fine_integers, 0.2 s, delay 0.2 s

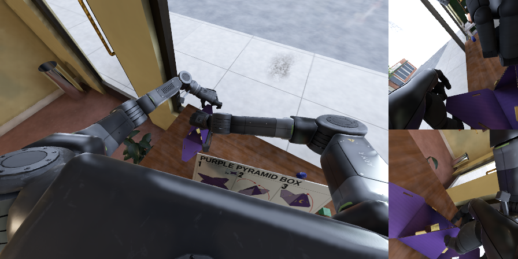R 384 76 93, 36 -7 -93, 20 98 0, 15, tips 15 26 124, 15 68 125, 6 43 71, -9 41 64, -21 39 57. L 516 30 82, 2 -37 -93, 8 93 -37, 30, tips 15 -16 107, 16 -77 108, 6 -44 74, -10 -40 66, -21 -39 60. Base. Head 15 61. Camera 56 17 664, 46 12 -88, 25 -97 0
38351,7632,9253,2738,27486,-493,1515,1502,2572,12444,1501,6842,12536,626,4332,7131,-949,4074,6378,-2096,3913,5731,51578,3005,8195,1128,30453,-5877,2959,1548,-1599,10686,1592,-7718,10791,613,-4398,7377,-981,-3975,6613,-2150,-3907,6007,0,0,0,2555,10700

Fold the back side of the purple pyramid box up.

38372,7626,9234,2738,27485,-487,1225,1502,2790,12425,1496,6734,12526,616,4327,7160,-955,4080,6382,-2096,3912,5825,47115,3614,9109,246,33021,-7070,2959,1577,-1577,10664,1550,-7719,10782,611,-4402,7382,-985,-3968,6605,-2130,-3909,6019,-20,8,2,2551,10698
